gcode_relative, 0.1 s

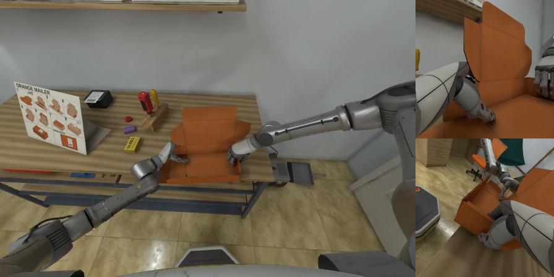R 529 -165 835, 1 1 -100, 0 100 1, 5, tips 17 42 133, 25 63 135, 6 63 133, -11 64 130. L 603 67 848, 22 -82 -53, -79 17 -59, 93, tips 11 -4 135, 25 -114 134, 7 -113 135, -11 -113 131. Base. Head -3 50. Camera 131 -4 1505, 64 -3 -77, -5 -100 0

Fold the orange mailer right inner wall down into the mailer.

T1 G91 G1 X0.0 Y0.0 Z0.0 A0.0 B0.0 C0.0 S5.4
T2 G91 G1 X0.0 Y0.0 Z0.0 A0.0 B0.0 C0.0 S101.3
